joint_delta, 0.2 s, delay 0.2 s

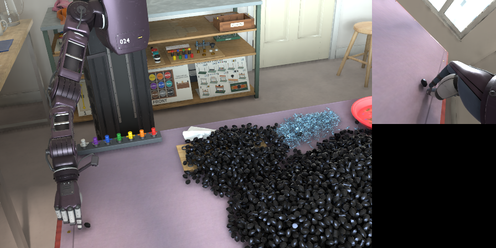R joints 46 31 -15 37 30 -37 4, 649 -431 15, 17 -5 -98, 93 -31 18, 0, tips 12 30 105, 14 45 106, 5 37 62, -8 34 55, -17 33 50. Torso joints 604. Base. Camera 1481 -555 733, -76 42 -49, 52 85 -7

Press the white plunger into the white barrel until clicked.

R497490495516480492519500t500500500i500504500m500500500r500500500l500500500 B500500500
